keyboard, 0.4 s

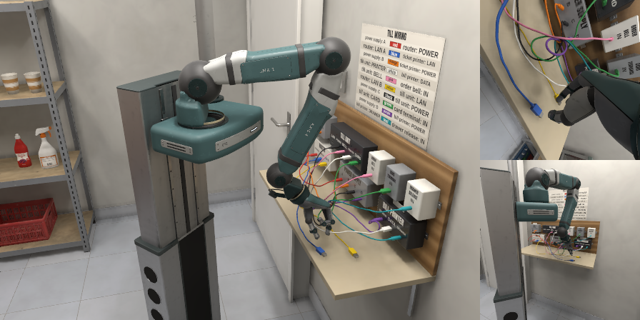R 228 715 1014, 17 92 -35, 90 0 43, 12, tips 15 27 124, 15 65 125, 6 44 75. Base. Camera 1664, -1 41 91, 100 3 0

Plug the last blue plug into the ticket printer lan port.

> a4 f16 s5 k1 l1
